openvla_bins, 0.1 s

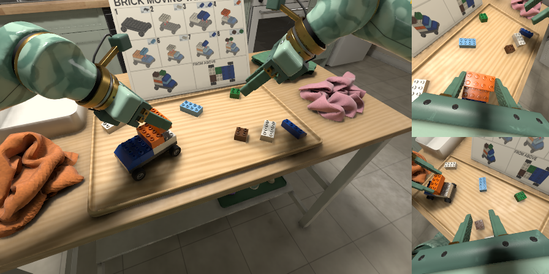R 98 -118 442, -56 38 74, 41 -64 65, 37. L -109 -45 427, 46 24 85, 69 51 -52, 62. Base. Head -21 45. Camera 379, 0 -70 -71

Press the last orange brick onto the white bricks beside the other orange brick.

128 128 128 128 128 128 87 129 129 132 128 128 128 110 128 128 128 128 128
